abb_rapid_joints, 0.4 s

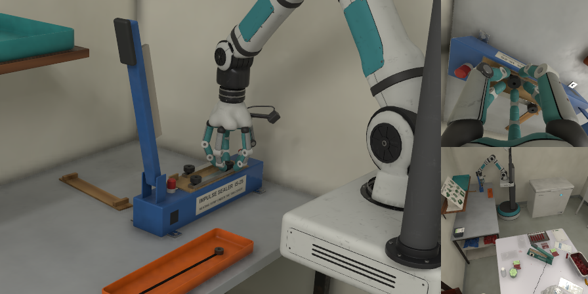R joints 14 28 106 0 45 -83, 561 -128 900, 0 0 -100, 36 93 0, 36, tips 0 -26 146, 25 -8 147, 15 21 146, -15 21 147, -24 -8 146. Torso joints 650. Base. Camera -454 1107 1498, 61 -72 -33, -75 -66 5
MoveAbsJ [14.5,28.3,106.5,0.1,45.2,-83.2], vmax, fine, tool0;
g_MoveTo 36.3;
Set_thumb [0.0,-26.1,146.3];
Set_index [24.9,-8.2,146.6];
Set_middle [15.0,21.1,146.5];
Set_ring [-15.4,21.4,146.9];
Set_little [-24.4,-8.2,146.3];
Set_torso [649.7];
Set_base [0.0,0.0,0.0];

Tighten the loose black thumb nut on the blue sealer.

MoveAbsJ [14.5,28.3,106.5,0.2,45.0,-131.5], vmax, fine, tool0;
g_MoveTo 20.4;
Set_thumb [0.0,-18.5,146.3];
Set_index [17.3,-5.7,146.7];
Set_middle [11.0,14.6,146.5];
Set_ring [-9.4,13.3,147.1];
Set_little [-17.8,-5.6,146.3];
Set_base [0.0,0.1,0.0];
